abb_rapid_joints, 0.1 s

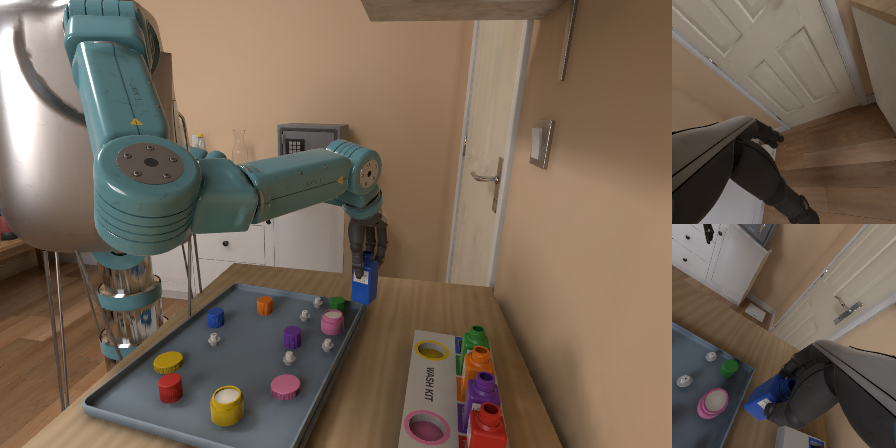R joints 8 56 -13 111 66 -59 -16, 421 -316 142, 0 1 -100, 79 62 0, 33, tips 15 22 124, 21 70 125, 5 70 125. L joints -25 51 -4 117 21 -44 35, 336 368 44, 0 0 -100, -100 0 0, 96, tips 15 12 123, 21 -106 124, 4 -106 125. Torso joints 382. Base. Camera 111 -915 419, 37 89 -28, 93 -38 2
T_ROB_R: MoveAbsJ [7.8,56.0,-12.8,110.8,65.6,-59.0,-16.1], vmax, fine, tool0;
T_ROB_R: g_MoveTo 32.6;
T_ROB_R: Set_thumb [15.3,22.1,124.1];
T_ROB_R: Set_index [21.5,69.5,125.4];
T_ROB_R: Set_middle [4.5,69.9,125.3];
T_ROB_L: MoveAbsJ [-24.6,51.5,-4.3,117.2,21.0,-44.4,34.8], vmax, fine, tool0;
T_ROB_L: g_MoveTo 96.0;
T_ROB_L: Set_thumb [15.2,11.9,123.1];
T_ROB_L: Set_index [21.2,-105.6,124.2];
T_ROB_L: Set_middle [4.1,-106.2,125.3];
Set_torso [382.1];
Set_base [0.0,0.0,0.0];

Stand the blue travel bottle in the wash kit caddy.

T_ROB_R: MoveAbsJ [9.0,52.5,-10.3,108.6,53.7,-61.2,-0.7], vmax, fine, tool0;
T_ROB_R: g_MoveTo 17.8;
T_ROB_R: Set_thumb [17.1,41.7,119.2];
T_ROB_R: Set_index [20.9,57.0,122.4];
T_ROB_R: Set_middle [4.5,62.5,123.2];
T_ROB_L: MoveAbsJ [-24.6,51.5,-4.3,117.1,21.0,-44.4,34.7], vmax, fine, tool0;
Set_base [0.1,-0.1,0.0];
